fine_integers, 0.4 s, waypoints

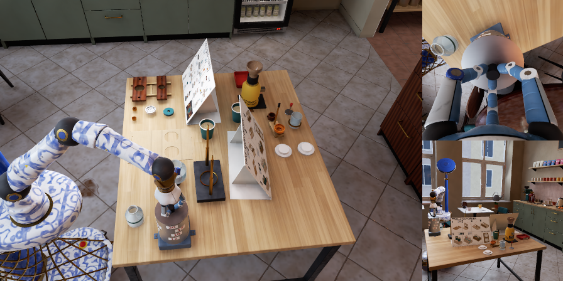R 615 -82 994, 3 2 -100, 60 -80 1, 20, tips 0 -18 145, 16 9 145, -16 9 145. Base. Camera 687 -707 2106, 7 64 -76, 100 -8 2
61453,-8246,99431,-29762,-9869,-605,2003,0,-1767,14541,1596,897,14516,-1574,887,14488,0,0,0

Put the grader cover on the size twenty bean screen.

61457,-8233,99494,-29762,-9869,-606,2562,0,-2112,14564,1869,1093,14565,-1836,1077,14536,3,-3,1
